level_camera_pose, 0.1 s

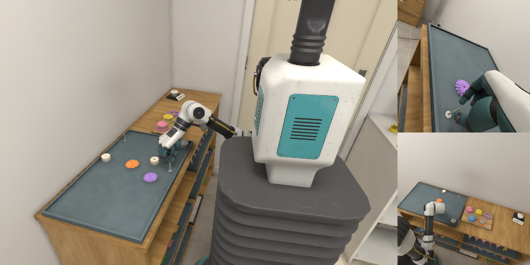R -95 582 730, -6 100 -6, -76 -9 -65, 5, tips 15 32 124, 15 61 125, 6 43 75, -10 40 66, -21 39 60. Base. Camera 650, 2 52 85, 100 -4 0
R476646432494600494424491435005t500500500i500500500m500500500r500500500l500500500 B500500500

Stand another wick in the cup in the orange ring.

R476648433493600494424491435005r500500499l501500500
